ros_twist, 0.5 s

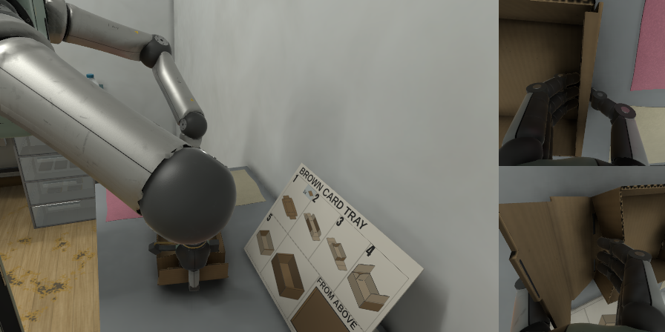R 379 -165 35, 6 30 -95, 19 93 30, 46, tips 0 -32 144, 23 31 147, 0 31 146, -23 31 147. L 433 72 18, 1 -1 -100, 20 98 -1, 6, tips 0 12 143, 23 -12 145, 0 -12 145, -23 -11 145. Base. Camera 202 -793 670, 39 80 -45, 91 -41 8

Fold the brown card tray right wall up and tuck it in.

right_twist: {linear: {x: 0.001, y: 0.007, z: 0.007}, angular: {x: 0.07, y: -0.01, z: 0.00}}
right_gripper: {position: 0.046}
right_thumb: {thumb_x: 0.000, thumb_y: -0.002, thumb_z: 0.002}
right_index: {index_x: 0.000, index_y: 0.000, index_z: 0.000}
right_middle: {middle_x: 0.000, middle_y: 0.000, middle_z: 0.000}
right_ring: {ring_x: 0.000, ring_y: 0.000, ring_z: 0.000}
left_twist: {linear: {x: 0.000, y: 0.000, z: 0.000}, angular: {x: 0.00, y: 0.00, z: 0.00}}
left_gripper: {position: 0.000}
left_thumb: {thumb_x: 0.000, thumb_y: 0.000, thumb_z: 0.000}
left_index: {index_x: 0.000, index_y: 0.000, index_z: 0.000}
left_middle: {middle_x: 0.000, middle_y: 0.000, middle_z: 0.000}
left_ring: {ring_x: 0.000, ring_y: 0.000, ring_z: 0.000}
cmd_vel: {linear: {x: 0.000, y: 0.000}, angular: {z: 0.000}}
